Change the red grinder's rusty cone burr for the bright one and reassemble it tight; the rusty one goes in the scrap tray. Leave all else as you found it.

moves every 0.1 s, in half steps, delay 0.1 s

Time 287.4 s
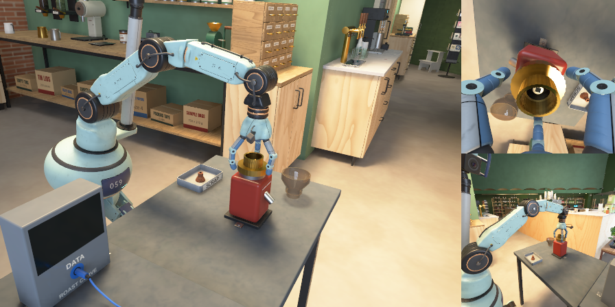C523 R521608484500600500426500567099t500442647i550529647m450529647e444539525

R500500500500502500500i490494500m510494500
R500500500500504500500t500508500i496498500m504498500
R500500500500510500500t500499500i493497500m506496500
R500500500500528500500t500510499i481489497m519489497
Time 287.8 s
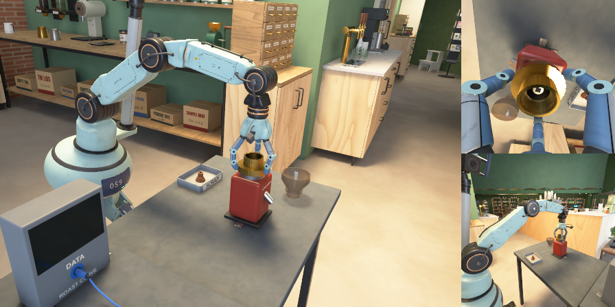C523 R521608484500600500429500570088t500449647i546526647m455526647e444539525

R500500500500550500500t500520497i469482492m530482492
R500500500499576502500t500523496i467482491m532481491
R500500500499598502500m531482491
R500500500500608500500
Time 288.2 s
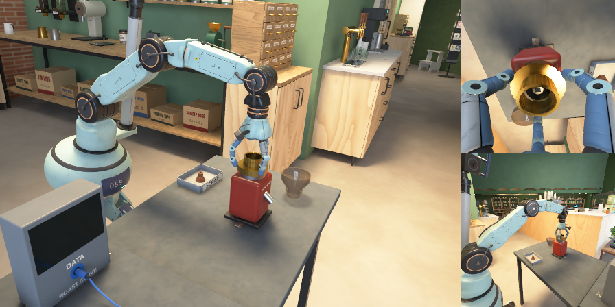C523 R520608484500600500474500597084t500450647i544524647m456525647e444539525

R500500500500612500500
R500500500500610500500
R500500500500610500500
R498500499500608500500
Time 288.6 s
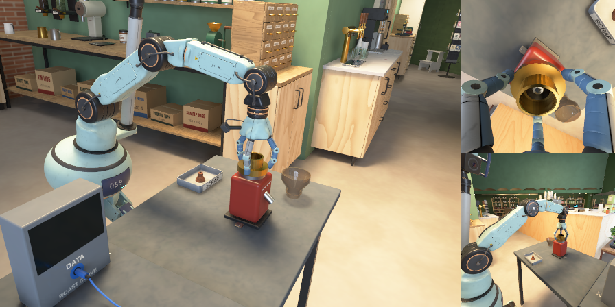C523 R521608484501600500545500589084t500450647i544524647m456524647e444539525

R500500500500608500500
R500500500502610501500
R498500499502612501500
R498500499500610500500
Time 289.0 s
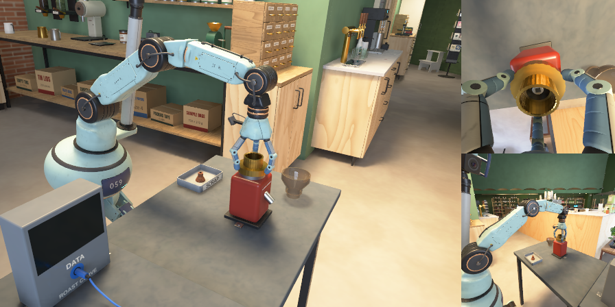C523 R521608484500600500596500528084t500450647i544524647m456524647e444539525

R500500500500610500500
R500500500500610500500
R498500499500610500500
R498500499500610500500
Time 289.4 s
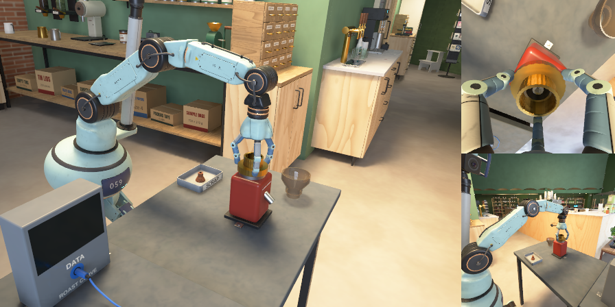C523 R521608484500600500586500449084t500450647i544524647m456524647e444539525

R500500500500610500500
R500500500500608500500
R500500500500610500500
R500500500498610499500
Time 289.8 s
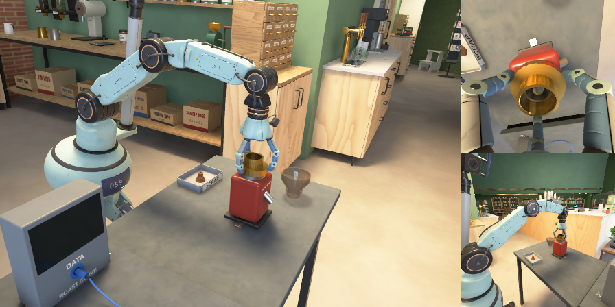C523 R521608484500600500521500402084t500450647i544524647m456524647e444539525

R500500500498608499500
R500500500500610500500
R500500500500608500500
R500500500500610500500
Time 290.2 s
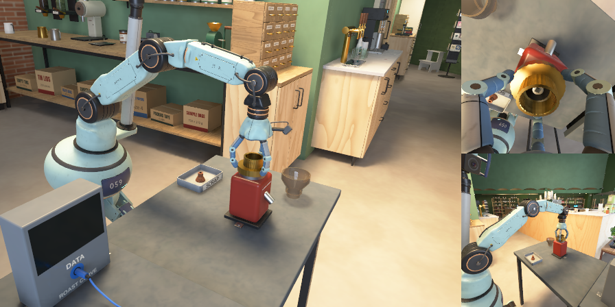C523 R520608484500600501443500418084t500450647i544524647m456524647e444539525

R500500500497610500500
R500500500499608502500
R500500500500606500500
R500500500500586500500
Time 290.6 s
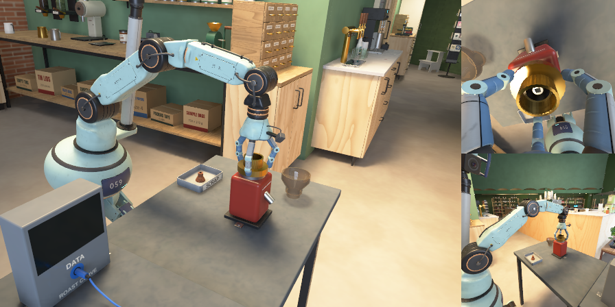C523 R520608484500600501401500486084t500450647i544524647m456524647e444539525

R500500500499562502500
R500500500499534502500
hold
hold
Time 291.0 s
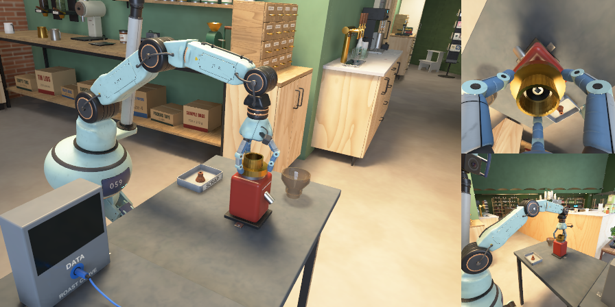C523 R520608484500600500403500525084t500450647i544525647m456524647e444539525

Rt500516498i475487495m525487495
R500500500500498500500t500506499i491496499m509496499
R500500500500496500500t500499500i501500500m499501500
R500500500499490502500t500497500i503501500m497502500
R500500500499472502500t500495500i504502500m496502500
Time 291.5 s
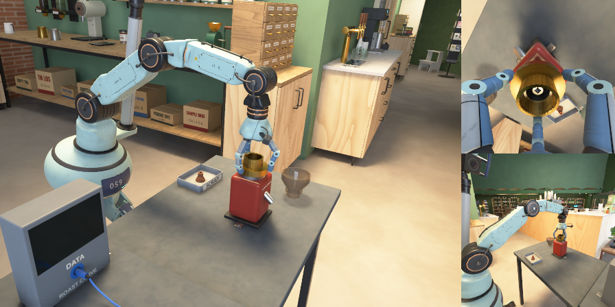C523 R520608484500600500403500523088t500448646i545526647m454525647e444539525

R500500500500450500500t500493500i506504500m494504500
R500500500500424500500i505503500m496503500
R500500500500404500500t500497500i503502500
R500500500502392501500m500501500
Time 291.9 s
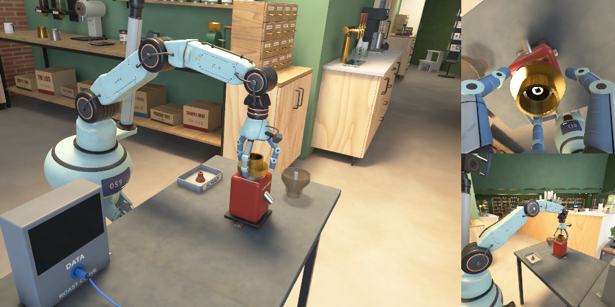C523 R520608484500600500403500478101t500441647i551529647m449528647e444539525

R500500500502392501500
R500500500500390500500
R500500500501390498500
R500500500500392500500
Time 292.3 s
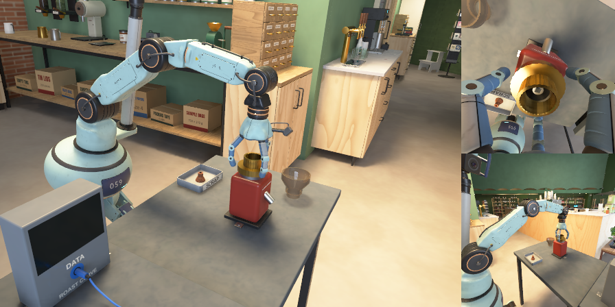C523 R521608484500600500449500414101t500441647i551529647m449529647e444539525

R500500500500390500500
R500500500502392501500
R498500499502392501500
R500502500500388500500
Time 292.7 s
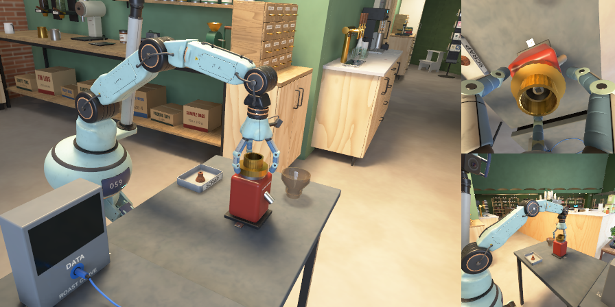C523 R520608484500600500529500404101t500441647i551529647m449529647e444539525

R500500500500392500500
R500500500502392501500
R500500500502392501500
R500500500500392500500
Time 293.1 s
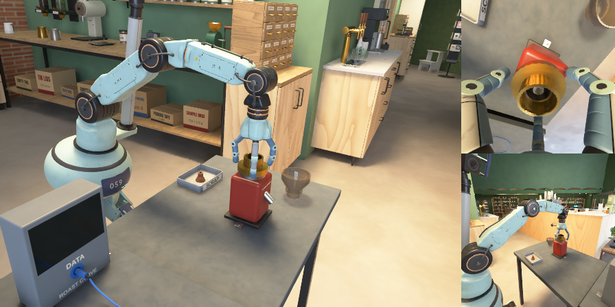C523 R520609484500600500590500456101t500441647i551529647m449529647e444539525

R500498500500390500500
R500500500500390500500
R500502500500392500500
R500500500500392500500
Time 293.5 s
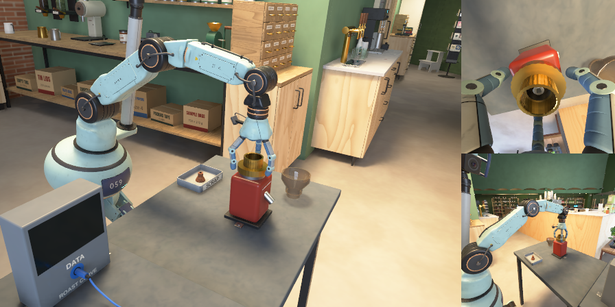C523 R520609484500600500593500536101t500441647i551529647m449529647e444539525

R500500500502390501500
R500500500502390501500
R500500500500390500500
R500498500500392500500
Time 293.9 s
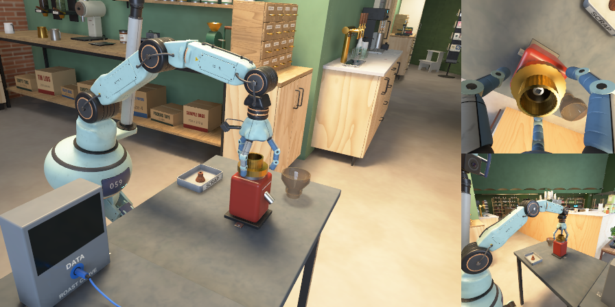C523 R520609484500600500538500593101t500441647i551529647m449529647e444539525

R500500500500390500500
R500502500500390500500
R500500500500394500500
R500498500500414500500
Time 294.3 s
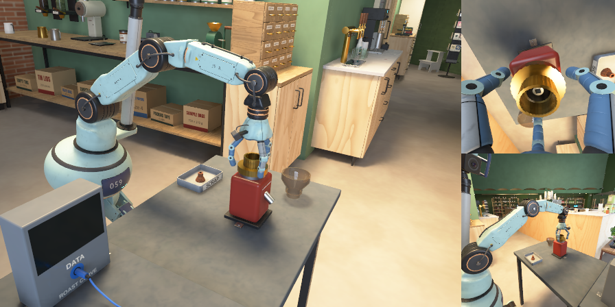C523 R520609484500600500458500591101t500441647i551529647m449529647e444539525

R500500500500436500500
R500500500500466500500
hold
hold
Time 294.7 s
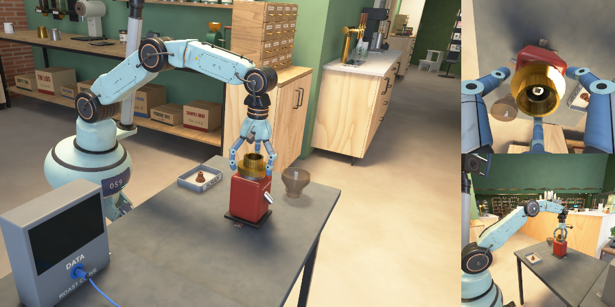C523 R520608484500600500426500567101t500441647i551529647m449529647e444539525

Rt500507500i495498500m505497500
R500500500500504500500t500513500i490495500m510494500
R500500500500506500500i490494500m510494500
R500500500500510500500t500497500i496498500m504498500
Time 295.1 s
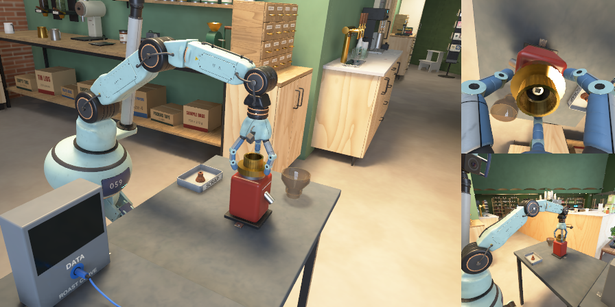C523 R521608484500600500427500569087t500448647i545526647m455526647e444539525

R500500500500526500500t500499500i495497500m506496500
R500500500500548500500t500511499i482490497m518489497
R500502500500576500500t500522497i470483492m530482492
R501502498500600500500t500524496i467482490m533481490
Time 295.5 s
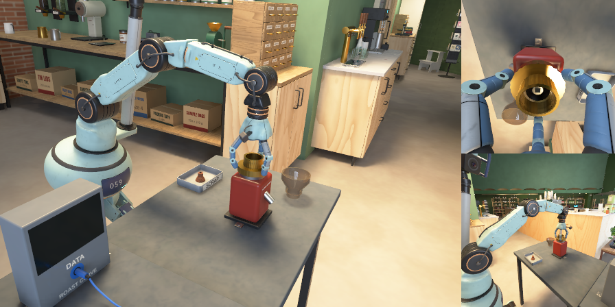C523 R520609484500600500456500590085t500448647i544524647m457526647e444539525

R501500498500608500500
R501500498500608500500m531480491
R501500498498610499500i468484491
R500500500498610499500
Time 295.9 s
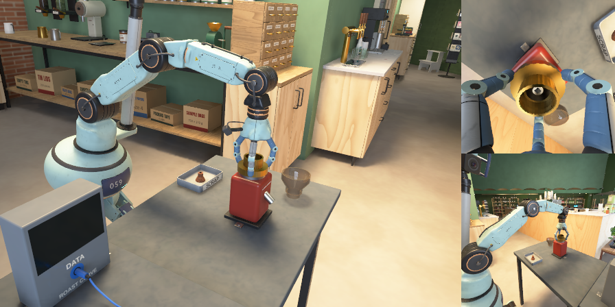C523 R520609484500600500526500597084t500449646i543524646m457526646e444539525

R500500500500608500500
R500500497500610500500
R500500497499610502500
R498500499499612502500
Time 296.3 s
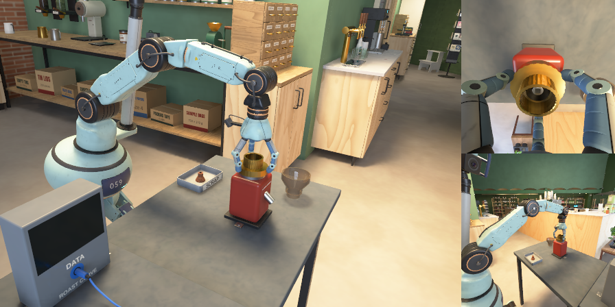C523 R521609484500600500588500547084t500449646i543524646m457526646e444539525

R498500499500608500500
R498500499498610499500
R498500499499612502500
R498500499500610500500
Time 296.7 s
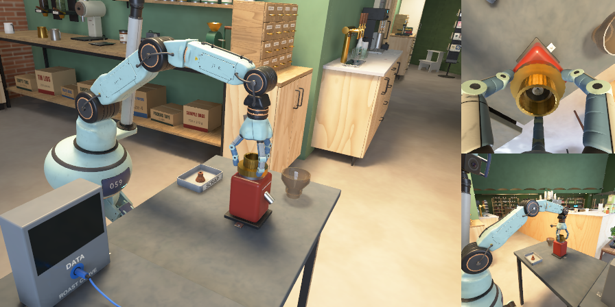C523 R521609484500600500595500467084t500449646i543524646m457526646e444539525

R498500499500608500500
R498500499499608502500
R498500499499610502500
R497500500500608500500i467485491
